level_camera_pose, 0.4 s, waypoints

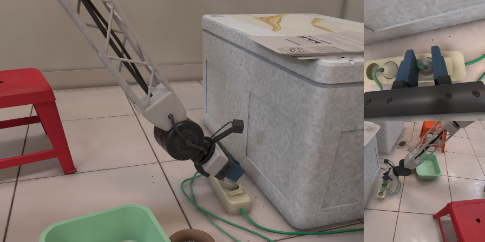R 140 462 775, 75 61 25, 27 7 -96, 24. Camera 548, 1 39 92, 100 -2 0
R535615444575561525527507404024

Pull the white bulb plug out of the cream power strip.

R534616448579560511526483405000
